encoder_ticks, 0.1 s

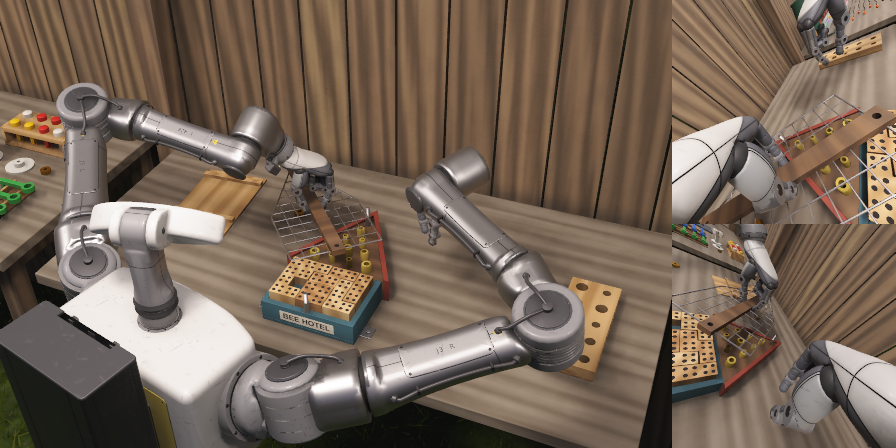R joints 87 67 -63 116 95 -61 17, 619 -129 172, 0 0 -100, 59 81 0, 11, tips 15 31 135, 17 70 135, 7 47 80, -11 44 71. L joints 100 73 -86 129 77 -54 54, 595 140 145, 0 1 -100, -85 52 1, 12, tips 15 -31 134, 17 -68 135, 7 -49 67, -11 -46 61. Torso joints 580. Base. Camera -511 -834 1188, 62 51 -60, 61 -79 -4
3037,2815,1328,3371,3131,1357,2247,11,15,31,135,17,70,135,7,47,80,-11,44,71,3185,2876,1067,3511,2921,1429,2665,12,15,-31,134,17,-68,135,7,-49,67,-11,-46,61,580,0,0,2048

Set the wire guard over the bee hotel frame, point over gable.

3037,2815,1328,3371,3131,1357,2247,11,16,32,134,16,70,135,6,47,80,-11,44,72,3184,2862,1086,3505,2983,1469,2549,0,17,-64,121,23,-35,120,7,-48,68,-11,-46,60,580,0,0,2048
